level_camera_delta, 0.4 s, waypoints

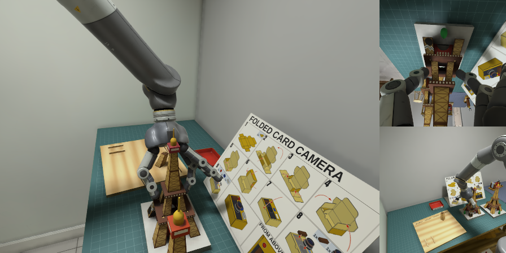R -32 361 414, 13 91 -39, 95 0 33, 61, tips 0 -44 176, 30 125 157, 0 40 178, -30 125 157. Base. Camera 480, 2 40 92, 100 -5 0

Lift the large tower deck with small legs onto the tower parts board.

R501500498498500500484t500508500i500501500m500491500r500501500 B500500500
